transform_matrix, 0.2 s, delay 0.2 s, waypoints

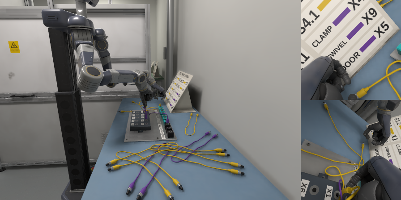R 413 -106 84, 7 -1 -100, 31 95 2, 1, tips 15 37 124, 16 59 126, 7 45 63, -10 43 56, -22 42 51. L 535 142 50, 0 0 -100, -98 21 0, 10, tips 17 -29 107, 18 -65 107, 7 -43 74, -10 -40 66, -22 -39 60. Base. Camera 395 -1159 405, 5 96 -26, 100 -5 -1
right matrix: -0.948 0.311 0.074 0.413 0.311 0.950 -0.007 -0.106 -0.072 0.016 -0.997 0.084; gripper: 0.001; thumb: 0.015 0.037 0.124; index: 0.016 0.059 0.126; middle: 0.007 0.045 0.063; ring: -0.010 0.043 0.056; little: -0.022 0.042 0.051
left matrix: -0.207 -0.978 -0.001 0.535 -0.978 0.207 -0.001 0.142 0.002 0.001 -1.000 0.050; gripper: 0.010; thumb: 0.017 -0.029 0.107; index: 0.018 -0.065 0.107; middle: 0.007 -0.043 0.074; ring: -0.010 -0.040 0.066; little: -0.022 -0.039 0.060
base: 0.000 0.000 0.000

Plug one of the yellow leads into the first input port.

right matrix: -0.948 0.311 0.074 0.414 0.311 0.950 -0.007 -0.106 -0.072 0.016 -0.997 0.082; gripper: 0.000; thumb: 0.018 0.063 0.113; index: 0.021 0.033 0.114; middle: 0.007 0.046 0.063
left matrix: -0.207 -0.978 -0.001 0.536 -0.978 0.207 -0.002 0.142 0.002 0.001 -1.000 0.050; gripper: 0.009; thumb: 0.017 -0.030 0.107; index: 0.018 -0.064 0.107; ring: -0.010 -0.040 0.065; little: -0.021 -0.039 0.059
base: 0.001 0.001 0.000
